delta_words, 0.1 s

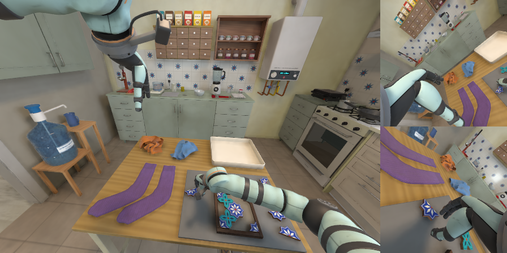R 59 556 384, 0 100 -1, -38 1 92, 34, tips 13 16 105, 18 63 105, 4 63 105. L -113 95 301, 0 100 0, 13 0 -99, 81, tips 13 10 103, 18 -89 104, 3 -90 105. Base. Camera 622, 1 48 87, 100 -2 0

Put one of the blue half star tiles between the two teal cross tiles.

R left 19 down 10 away 19 tipaway 1 cw 3 close 1t500500500i500500500m500500500 L right 0 tipaway 0 B500500500
